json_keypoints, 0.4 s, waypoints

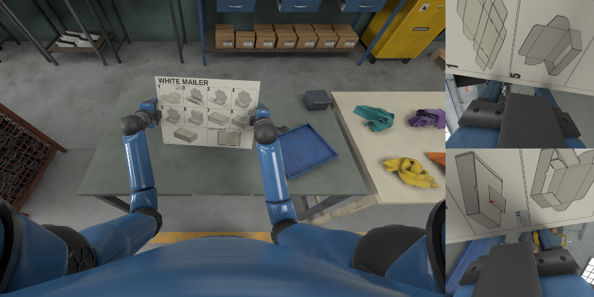R 644 -158 254, 86 -7 -50, 50 -4 87, 66. L 677 290 255, 86 -6 -50, -50 4 -87, 66. Base. Head 0 58. Camera 100 0 841, 53 0 -85, 0 -100 0
{"right": {"points": [540.1, -149.5, 314.0, 622.3, -156.3, 216.8, 665.2, -159.4, 291.7]}, "left": {"points": [573.3, 297.4, 314.8, 655.7, 291.4, 217.7, 698.4, 288.1, 292.1]}, "base": [0.0, 0.0, 0.000], "head": [0.001, 1.013]}

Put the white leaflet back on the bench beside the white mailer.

{"right": {"points": [497.1, -172.1, 313.1, 579.5, -178.6, 215.9, 622.4, -181.6, 290.8]}, "left": {"points": [510.6, 261.6, 313.0, 593.1, 254.7, 216.2, 635.6, 251.5, 290.7]}, "base": [-0.3, -0.2, 0.000]}
